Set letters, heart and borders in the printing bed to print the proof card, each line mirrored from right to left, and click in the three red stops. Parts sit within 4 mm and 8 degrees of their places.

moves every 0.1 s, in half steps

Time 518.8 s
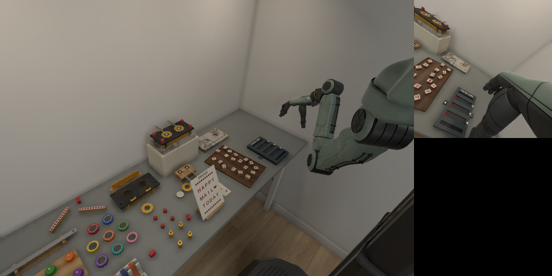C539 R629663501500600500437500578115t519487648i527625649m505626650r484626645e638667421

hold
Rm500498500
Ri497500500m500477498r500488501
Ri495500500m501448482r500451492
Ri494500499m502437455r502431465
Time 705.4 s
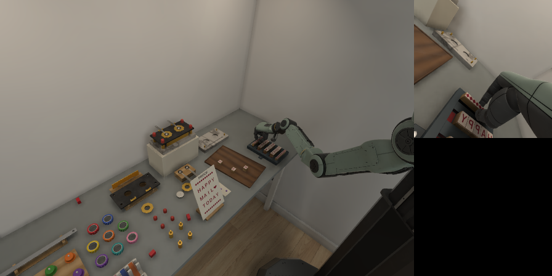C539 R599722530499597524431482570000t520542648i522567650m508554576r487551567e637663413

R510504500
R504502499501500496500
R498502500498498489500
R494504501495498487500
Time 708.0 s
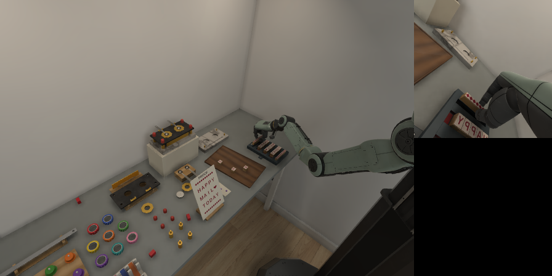C539 R599720530503597525431484571000t520542648i522567650m508554576r487551567e635662414

R505518495518506520500
R503516495510504512500
R502512498
R506508501502500500500
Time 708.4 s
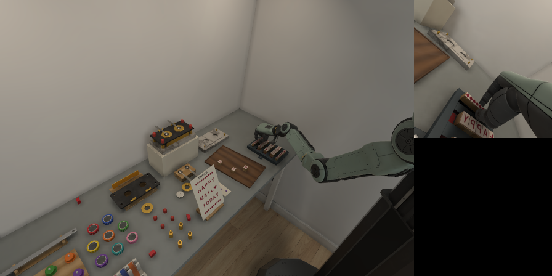C539 R600723529496595531434475571000t520542648i522567650m508554576r487551567e638666409

R508504500
R504502499499500496500
R498502500498500489500
R494504501495500487500
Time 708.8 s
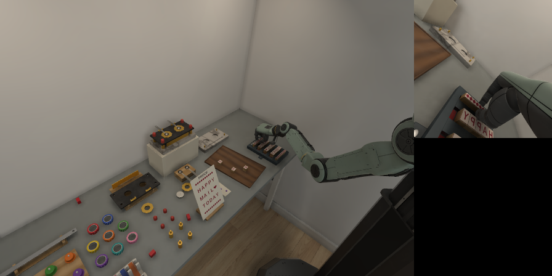C539 R600723529501595530433478571000t520542648i522567650m508554576r487551567e637666409

R493504503491500486500
R493504503490500488500
R495502503494500490500
hold
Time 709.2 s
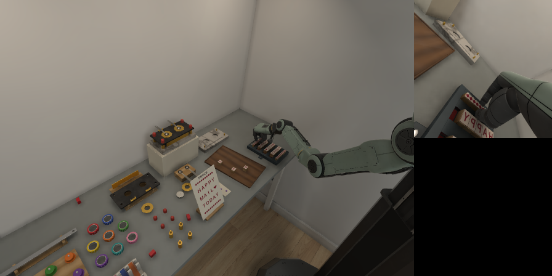C539 R599724530509597525432488572000t520542648i522567650m508554576r487551567e635663413

hold
hold
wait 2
Rt501507498i501493498
R500502500t501500500i500499500
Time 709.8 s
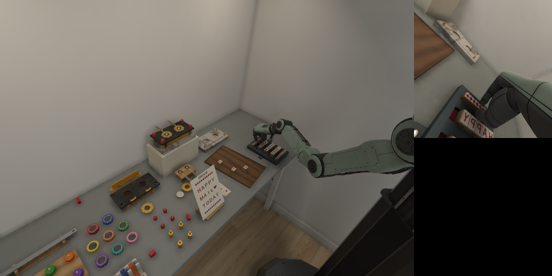C539 R599724530509597525432488572000t520541648i522568651m508554576r487551567e634663413

Rt500499500i500501500
hold
Rt500499500i500501500
hold
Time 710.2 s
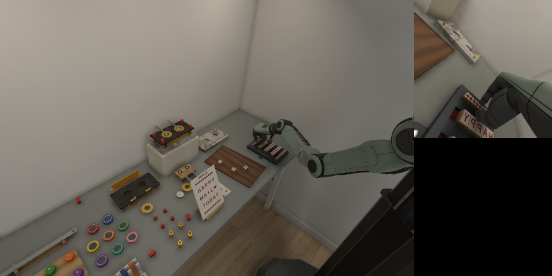C539 R599725530509597525432488572003t520540648i522569651m508554576r487551567e634663413

Rt500495500i499505500m500500501r500500501
Rt500493500i499508499m500501504r500498506
Rt500492500i499506499m500499505
R500500498t500492501m500499509r500499507
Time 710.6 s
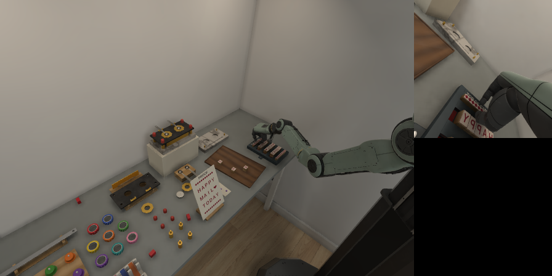C539 R599724530509596525432487572008t520538648i521576650m508554580r487550572e634662413

Rt500492501m500499505r500499506
Rm500501504r500499505
Rt500492501i500499500m500500503r500499503
R503486497t500492502
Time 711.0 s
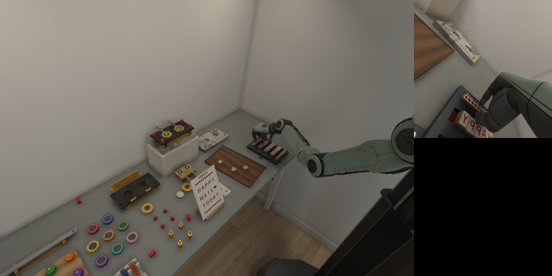C539 R599724530509597525432488572010t519536647i521576650m508553587r487548579e634662413

R503460497m500500502r500500501
R516428502500506502500t500493502m500500502
R533402507497514505500t500501500
R554392514496524509500t500506499
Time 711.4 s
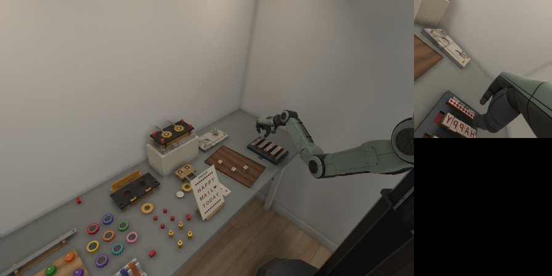C539 R604707531507597523437486577015t519530649i521576650m508553589r487548580e636663413

R573394521495534511500t500507499
R583400521495538513500
R588400520497540514500t500503500
R588400518497542512500
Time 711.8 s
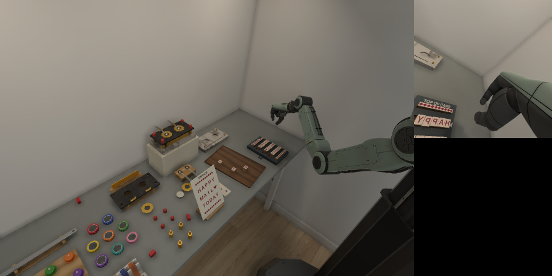C539 R622685535504598519463483592009t519536649i521576650m508553589r487548580e641661416

R587402515499542512500
R589402516501542513500
R589404514501542513500
R577414511503538513500
